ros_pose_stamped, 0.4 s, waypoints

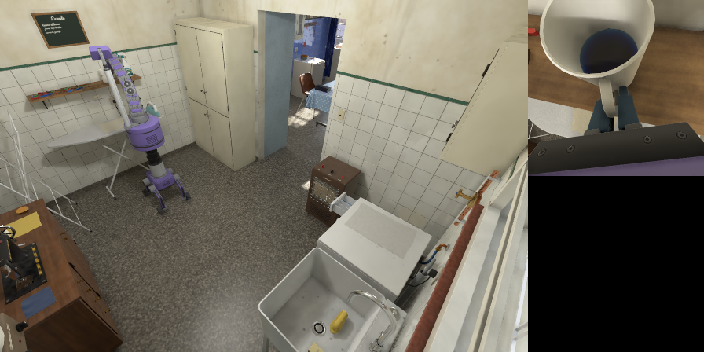R 714 -8 1386, 53 20 -82, 36 -93 0, 13. Base. Camera -2551 681 2241, 56 -54 -63, -69 -72 1
pose: {position: {x: 0.7138, y: -0.0085, z: 1.3864}, orientation: {x: -0.939, y: -0.172, z: -0.293, w: 0.055}}
gripper: {position: 0.0126}
base: {forward: 0.0000, left: 0.0000, turn_left: 0.000}

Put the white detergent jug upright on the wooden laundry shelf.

pose: {position: {x: 0.7136, y: -0.0086, z: 1.3801}, orientation: {x: -0.939, y: -0.166, z: -0.295, w: 0.061}}
gripper: {position: 0.0000}
base: {forward: 0.0004, left: -0.0003, turn_left: -0.001}
